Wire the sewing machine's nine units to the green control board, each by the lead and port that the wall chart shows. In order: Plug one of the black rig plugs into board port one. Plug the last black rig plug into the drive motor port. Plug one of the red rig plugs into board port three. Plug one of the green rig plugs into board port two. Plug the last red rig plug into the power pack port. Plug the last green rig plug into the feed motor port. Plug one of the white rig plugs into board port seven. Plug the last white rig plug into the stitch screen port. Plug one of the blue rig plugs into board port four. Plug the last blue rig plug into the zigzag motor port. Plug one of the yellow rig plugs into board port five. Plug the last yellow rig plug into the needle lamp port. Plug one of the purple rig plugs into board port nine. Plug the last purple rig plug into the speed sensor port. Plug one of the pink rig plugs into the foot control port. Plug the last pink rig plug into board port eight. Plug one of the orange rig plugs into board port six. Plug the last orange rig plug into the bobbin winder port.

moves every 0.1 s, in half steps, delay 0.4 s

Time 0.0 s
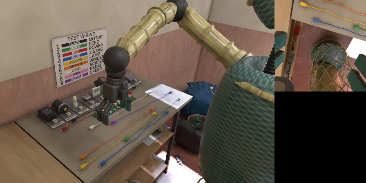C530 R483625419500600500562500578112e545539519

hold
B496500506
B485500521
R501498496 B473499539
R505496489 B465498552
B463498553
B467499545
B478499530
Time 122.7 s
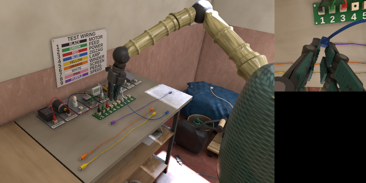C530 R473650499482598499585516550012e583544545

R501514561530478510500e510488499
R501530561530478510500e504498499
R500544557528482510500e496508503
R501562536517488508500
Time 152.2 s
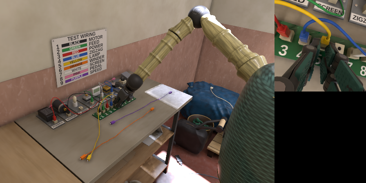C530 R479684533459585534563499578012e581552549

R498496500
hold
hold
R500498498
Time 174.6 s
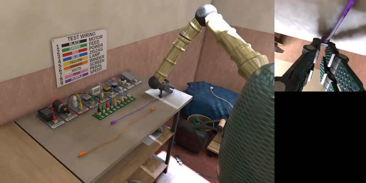C530 R569682590559550563428499569012e593549554

R466462485498520531500
R467462484498520531500e554484509
R467460482498520531500e554488509
R467462484498520529500
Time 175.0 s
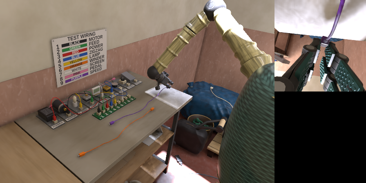C530 R563672587556561555438488577012e603542554

R464462485496520529500
R463466483496520529500
R465468481498520531500
R463470483498520531500e539498507
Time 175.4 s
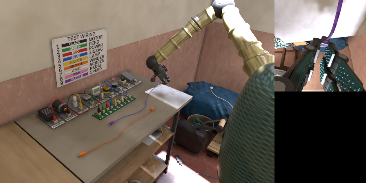C530 R556663583548574546454476586012e613538555

R461474481498520529500e536504509
R459478482498520529500
R459482482498520531500
R459482480498520531500
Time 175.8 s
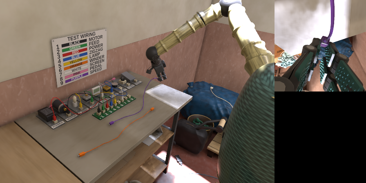C530 R549657580539584539471471591012e622535556

R457486480498518531500
R455488480498518531500e519508507
R455492480498520531500e518512510
R455496480498520531500
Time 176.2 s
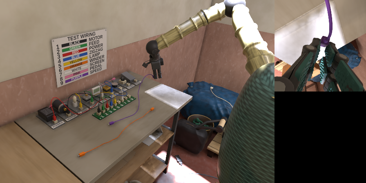C530 R541652576525591533492468594012e628535557

R452498478498520531500
R450500477498520531500
R450502477498518531500
R450504477498518531500e499512506
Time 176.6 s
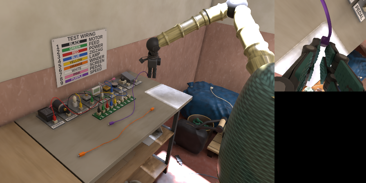C530 R530650571506596529516471594012e631537558

R451506479496520531500
R451510479496520531500
R449512479498518531500
R451516479500518530500
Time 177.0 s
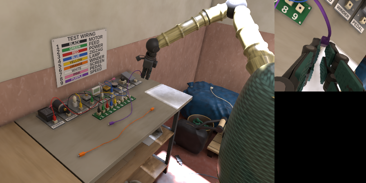C530 R519650567489595528535477591012e631537559

R450530477498520531500e473520508
R455546480498518529500e467532513
R472562490501510518500e467536513
R489568495e471536512
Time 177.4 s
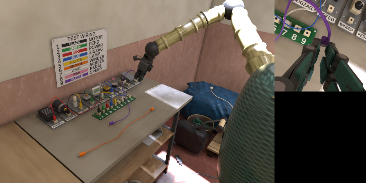C530 R508652562472592529552489585012e628539559

R500552498500500502500
R502530498
R502512498
hold
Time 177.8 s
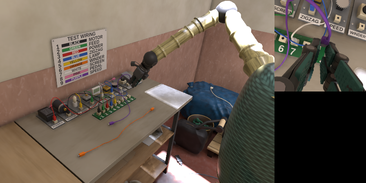C530 R501661559461587532562499579012e621544561

hold
R498512502
R497526505500502498500
R496536503
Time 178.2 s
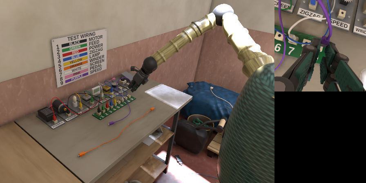C530 R501669559460586532562500579012e618549563

R498536500
R502532498
R502524498
R500518498
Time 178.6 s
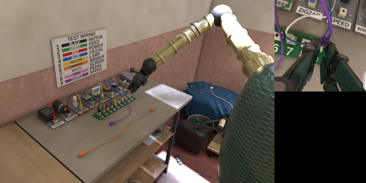C530 R500672559461586532562499578012e616550563

R500516498
R500514500
R500510500
R500510498
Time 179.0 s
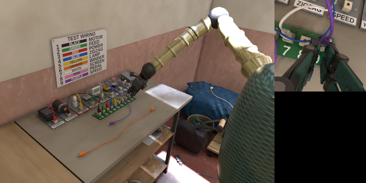C530 R500679560461587532562499578012e613553563

R498514500
R498516500
R498518500
R498522500
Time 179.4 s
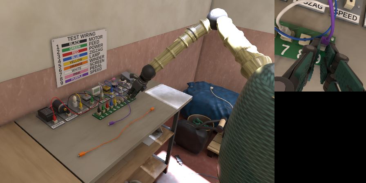C530 R500682559461587532562499578012e612555564

R498526502
hold
hold
hold
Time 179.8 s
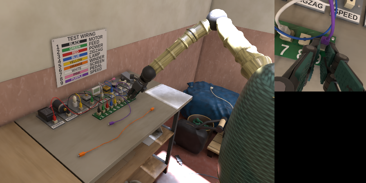C530 R500683559461586533563499578012e611556564

hold
R498506500498500498500
R498500500500500500500
R498498500
hold
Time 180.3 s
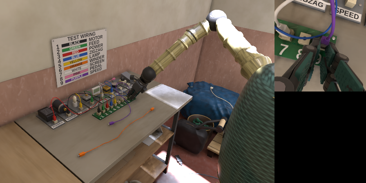C530 R500684559460586533563499578012e611557564

hold
R498498500500500500510
R498498500500500500509
hold
hold
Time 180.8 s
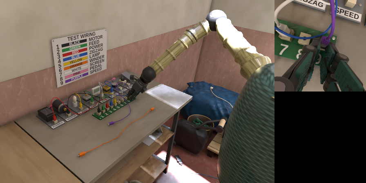C530 R500684559460586533563499578012e612557564

R503488495
R510468488
R520444481498504500500e538472499
R527424476492508499500e552464497
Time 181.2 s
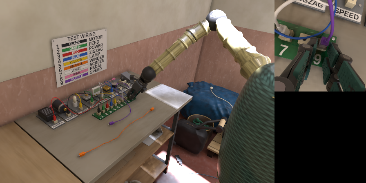C530 R500684560460586533563499578021e612557564

R527422476482514501503
R523434480474520500500
R518448481470522500505
R512452482470522500500
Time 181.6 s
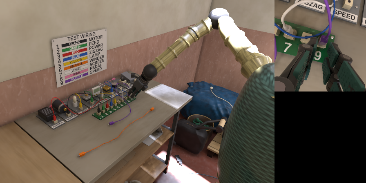C530 R502680558460586533563499578021e616554564

R507458481470524500500e537506507
R503462475470524500500
R498470470470524500500
R489472467470522502500
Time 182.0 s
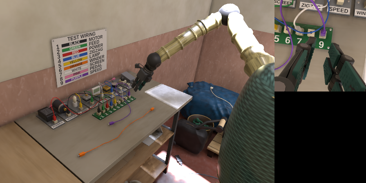C530 R508663553464590522573513567026e628548564

R485478464470522502503
R482482462472524500500e497514507
R478486459470524500500e491514505
R474490457470522502500e489516506
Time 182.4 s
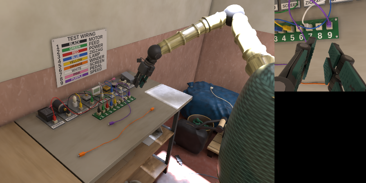C530 R509655548466594508583526549026e634549565

R471490456470522502500
R473494453470524500500
R471496454470524502500
R471500454470522502500
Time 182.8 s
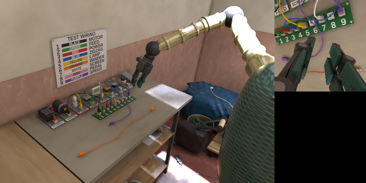C530 R505651540466594493590535527029e634551566

R471502454470522502500e483522506
R471504456470524502500e483524506
R471508456470524502503e483524506
R471508456470522502500e483524506
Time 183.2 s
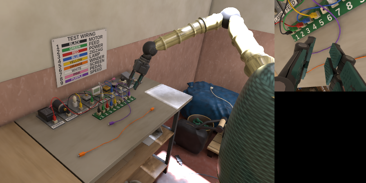C530 R500650531463591481592539505029e630553566

R471512456470522502507e481526507
R471514456472522502500e481528507
R472516458472524502504
R474518457470524502500
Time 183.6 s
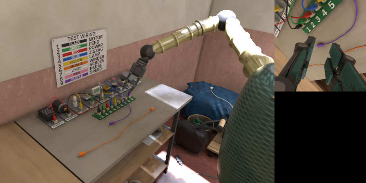C530 R493650522458585468590538481029e625557567

R474520457470524502500
R474522459470524502503
R474526457470522502506
R474528457470522502500
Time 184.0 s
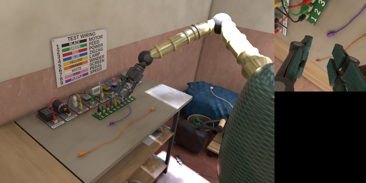C530 R486654511450575458584530455041e620562568

R474530457470524504504
R474534457470524504500
R477540463474520502504
R482552474480516501500
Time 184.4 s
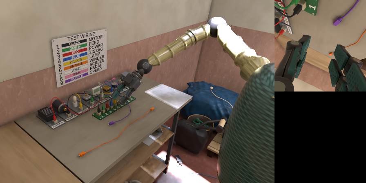C530 R481658502441565451574519435047e615568569

R490552485488510502500
R499540492
R501520496
hold
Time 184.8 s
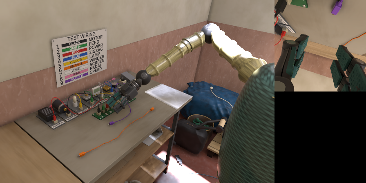C530 R475666493432553449562504422055e609578570

hold
hold
R500510500500500500469
R500520498
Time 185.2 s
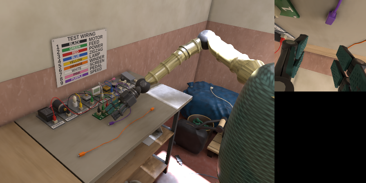C530 R474674491430550450558500419055e607587571

R500530498
R500536498500502502500
R502538498
R502532500
